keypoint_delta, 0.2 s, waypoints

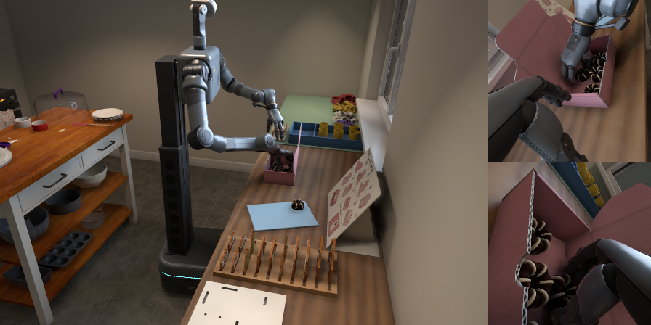R 241 860 1697, 32 93 -18, 71 -11 70, 55, tips 17 10 124, 27 82 124, 6 82 124, -13 40 66. L 181 748 1920, -1 100 0, -49 0 87, 96, tips 16 13 122, 29 -105 124, 6 -107 125, -13 -40 67. Base. Camera 891, 1 44 90, 100 -2 0

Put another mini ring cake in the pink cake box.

R498459500506500507494501495t500499500i500502500m500502501r500500501 L500500500502500496498500504t500500500i500500500m500499500r500500500
